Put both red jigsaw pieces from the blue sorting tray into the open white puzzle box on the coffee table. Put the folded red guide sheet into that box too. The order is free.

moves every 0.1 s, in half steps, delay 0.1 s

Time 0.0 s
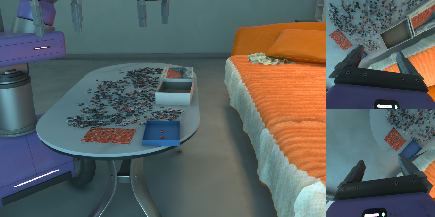C521 R434532476500600500574500567094e370450506 L493538563500600500574500567094e436442595

hold
R500504500 L500506500
R500516500e500516500 L500516500e500516500
R500526500e500528500 L500524500e498528500
R500524500e500526500 L500522500e498524500
Le500510500
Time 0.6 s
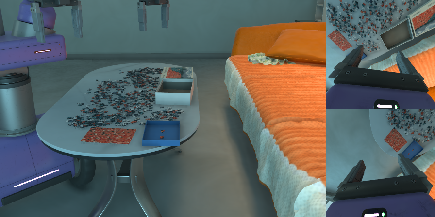C521 R434537476500600500574500567094e370453506 L493542563500600500574500567094e436446595

hold
hold
hold
hold
R488500494 L490516480500508500468
R474500488 L480532456500518500500
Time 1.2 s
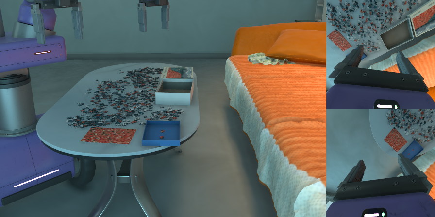C521 R434537476500600500574500567094e370454506 L493543563500600500574500568094e436447595

R466500484 L472544436500524500500
R466500482 L466550426500528500500
R472500486 L464554420500532500500
R482500490 L464556418500532500500
R492500496 L464556420500530500500
